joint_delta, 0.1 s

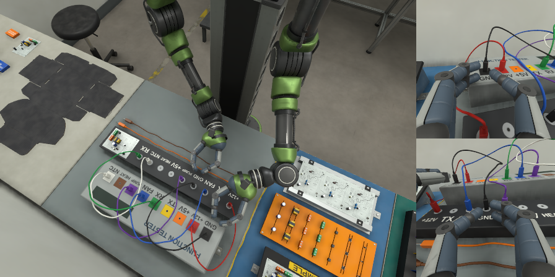R joints -61 -4 62 34 34 66, 432 104 66, 99 6 -9, 6 -100 0, 13, tips 0 -13 143, 12 16 147, -12 17 147. L joints 26 -7 76 89 -77 -19, 548 232 118, 97 -21 -9, -22 -98 -5, 15, tips 0 15 144, 12 -17 147, -12 -17 146. Torso joints 738. Base. Camera 612 238 796, -37 -21 -91, -47 88 -1

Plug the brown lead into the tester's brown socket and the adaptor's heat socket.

R490424632546387419505t500495502i500501500m500500500 L552453590423439530504t500503501i500500500m500499500 B500500500
